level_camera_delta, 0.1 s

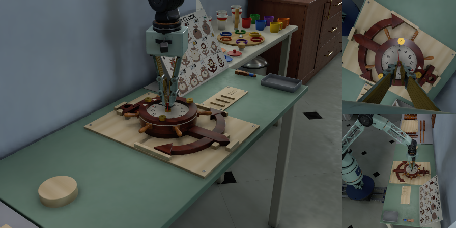R -18 557 1183, 0 100 0, -97 0 25, 11. Base. Camera 657, -1 46 89, 100 1 0

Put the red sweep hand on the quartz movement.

R500504500500500500489
